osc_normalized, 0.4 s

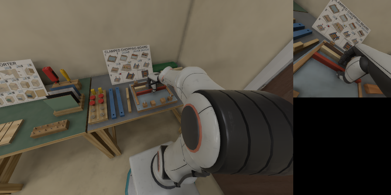R 565 -105 65, 18 -1 -98, 98 -1 18, 31, tips 21 41 176, 33 91 178, 9 96 177, -14 57 90, -30 56 81. Base. Head -19 47. Camera 16 130 595, 65 -22 -73, -33 -94 0

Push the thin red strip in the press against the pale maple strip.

[-0.002, 0.000, 0.020, -0.004, -0.121, 0.001, -0.02, 0.001, -0.113, 0.002, 0.000, 0.110, 0.000, 0.003, 0.088, 0.002, 0.001, 0.000, 0.014, -0.004, -0.001, 0.018, 0.000, 0.000, 0.000, 0.000, 0.000]
